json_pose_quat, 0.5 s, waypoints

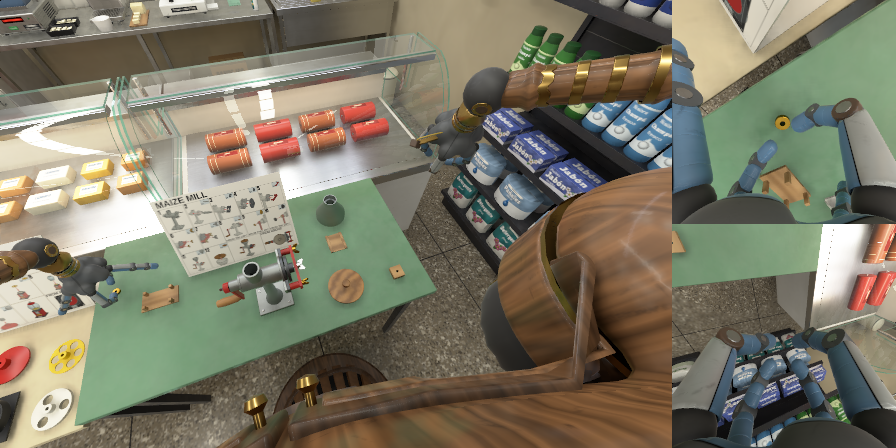R 565 -517 383, 36 -21 -91, 58 -72 39, 40, tips 0 -30 179, 30 0 179, 0 29 179, -29 0 178. L 666 604 25, 2 -1 -100, 97 25 2, 35, tips 0 27 163, 145 0 159, 0 -27 163, -146 0 157. Base. Camera 104 -24 900, 53 -19 -83, -34 -94 0
{"right": {"position": [0.565, -0.517, 0.383], "rotation": [0.165, 0.916, 0.339, 0.137], "gripper": 0.040, "thumb": [0.000, -0.030, 0.179], "index": [0.030, 0.000, 0.179], "middle": [0.000, 0.029, 0.179], "ring": [-0.029, 0.000, 0.178]}, "left": {"position": [0.666, 0.604, 0.025], "rotation": [0.009, 0.614, 0.789, 0.003], "gripper": 0.035, "thumb": [0.000, 0.027, 0.163], "index": [0.145, 0.000, 0.159], "middle": [0.000, -0.027, 0.163], "ring": [-0.146, 0.000, 0.157]}, "base": [0.000, 0.000, 0.000]}

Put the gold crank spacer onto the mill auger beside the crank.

{"right": {"index": [0.029, 0.000, 0.179], "middle": [0.000, 0.030, 0.179], "ring": [-0.029, 0.001, 0.178]}, "left": {"position": [0.668, 0.610, 0.001], "rotation": [0.000, 0.614, 0.789, 0.000], "index": [0.146, 0.000, 0.158], "middle": [0.000, -0.028, 0.162]}}
